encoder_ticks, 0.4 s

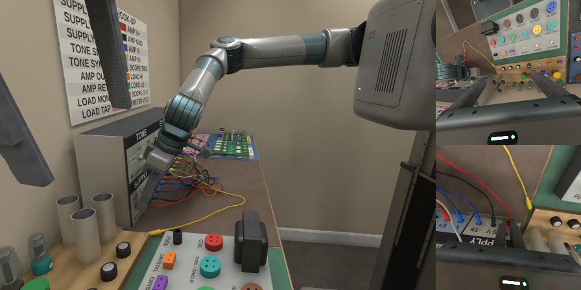R joints 87 -1 -116 80 -115 63 -86, 681 95 52, 40 0 -91, 1 100 0, 10. L joints 122 58 -125 91 -57 74 -162, 615 385 315, 3 -33 -94, 9 94 -33, 128. Torso joints 759. Base. Camera 464 610 367, 6 -96 -28, -100 -8 3
3037,2033,729,2955,736,2766,1072,10,3439,2710,627,3082,1403,2885,210,128,759,0,0,2048

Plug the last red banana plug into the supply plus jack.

3036,2034,727,2956,725,2764,1079,0,3435,2707,627,3076,1405,2886,207,128,759,0,0,2048
